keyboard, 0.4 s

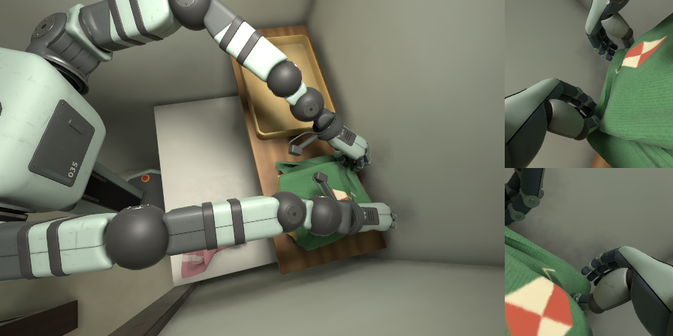R 327 534 73, 43 90 1, 90 -43 2, 31, tips 12 17 104, 18 60 105, 3 61 105, -11 60 102. L 294 539 198, 38 90 -19, -80 43 43, 7, tips 14 -34 101, 17 -52 104, 4 -55 104, -10 -55 102. Base. Camera 965, 9 94 32, 99 -10 0

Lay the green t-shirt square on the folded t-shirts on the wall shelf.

R> r4 s1 z4 L> a1 r4 e1 l1 z6 thumb -1 4 2 index 0 -1 1 ring 0 4 0
